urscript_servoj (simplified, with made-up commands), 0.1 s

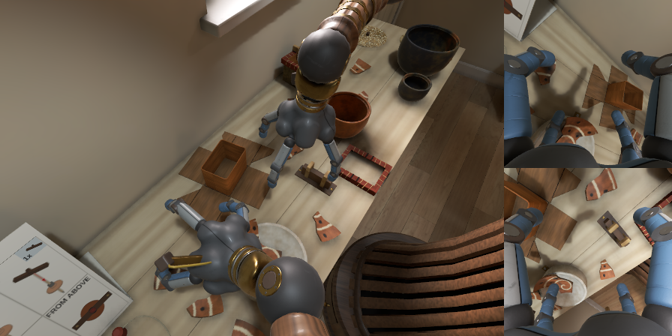R joints 39 69 -94 118 66 -98 -80, 565 -87 172, 5 -5 -100, -93 36 -6, 185, tips 0 -103 179, 103 0 179, 0 102 179, -103 0 179. L joints 59 85 -118 122 18 -42 -107, 720 183 180, 69 -30 -66, 59 -29 75, 146, tips 0 83 179, 82 0 179, 0 -82 179, -83 0 179. Torso joints 411. Base. Camera 546 334 720, 17 -53 -83, -96 -29 -2
right: servoj([0.6787, 1.2077, -1.6489, 2.0650, 1.1538, -1.7151, -1.3976])
right: rq_move(13)
right: set_thumb([0.000, -0.103, 0.179])
right: set_index([0.103, 0.000, 0.179])
right: set_middle([0.000, 0.102, 0.179])
right: set_ring([-0.103, 0.000, 0.179])
left: servoj([1.0356, 1.4776, -2.0676, 2.1216, 0.3108, -0.7342, -1.8639])
left: rq_move(65)
left: set_thumb([0.000, 0.083, 0.179])
left: set_index([0.082, 0.000, 0.179])
left: set_middle([0.000, -0.082, 0.179])
left: set_ring([-0.083, 0.000, 0.179])
set_torso([0.411])
set_base([0.000, 0.000, 0.0000])

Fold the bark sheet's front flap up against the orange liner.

right: servoj([0.7169, 1.1747, -1.6693, 2.1112, 1.1276, -1.7424, -1.2316])
right: rq_move(14)
left: servoj([1.0336, 1.4801, -2.0798, 2.1438, 0.2798, -0.7659, -1.9000])
left: rq_move(64)
set_base([0.000, 0.000, 0.0001])
